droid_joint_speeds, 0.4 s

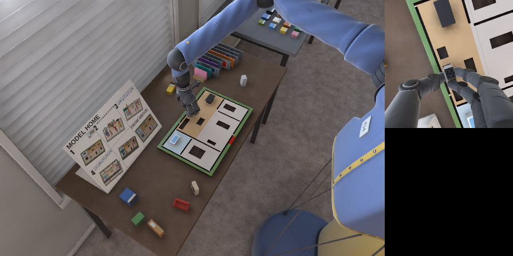R joints 91 39 -116 89 -73 3 -1, 779 -325 66, -11 -8 -99, -77 63 4, 7, tips 0 -16 176, 15 20 178, -15 7 174. Torso joints 803. Base. Camera 526 591 1285, 14 -55 -82, -97 -26 1

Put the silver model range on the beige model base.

[-0.02, -0.02, -0.02, -0.01, 0.01, -0.03, -0.05, 1.00, 0.000, -0.003, 0.003, 0.000, 0.000, 0.000, 0.000, 0.000, 0.000, 0.000, 0.000, 0.000, 0.000]
